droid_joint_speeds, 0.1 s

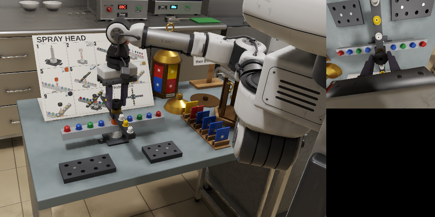R joints 61 95 -85 100 -83 93 -125, 744 -89 136, 0 1 -100, 26 97 1, 36. Torso joints 635. Base. Camera 76 507 590, 56 -69 -46, -75 -66 9

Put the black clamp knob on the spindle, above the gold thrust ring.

[-0.01, 0.03, -0.03, -0.01, 0.04, -0.01, 0.73, 0.76, 0.000, 0.000, 0.000, 0.00]
